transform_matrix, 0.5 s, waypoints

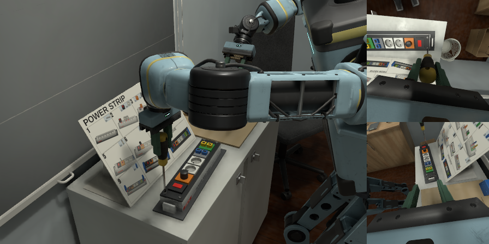R 359 -271 250, 21 76 -62, 96 -27 0, 46. L 499 176 217, 0 1 -100, 44 90 1, 33. Base. Camera 270 922 753, 19 -84 -51, -98 -21 -2
right matrix: 0.163 0.963 0.213 0.359 0.594 -0.268 0.758 -0.271 0.788 0.004 -0.616 0.250; gripper: 0.046
left matrix: -0.896 0.444 -0.005 0.499 0.444 0.896 0.009 0.176 0.008 0.006 -1.000 0.217; gripper: 0.033
base: 0.000 0.000 0.000

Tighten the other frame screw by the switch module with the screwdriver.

right matrix: 0.163 0.963 0.213 0.359 0.594 -0.268 0.758 -0.271 0.788 0.003 -0.616 0.250
left matrix: -0.820 -0.572 -0.005 0.499 -0.572 0.820 -0.004 0.175 0.007 0.000 -1.000 0.217; gripper: 0.000
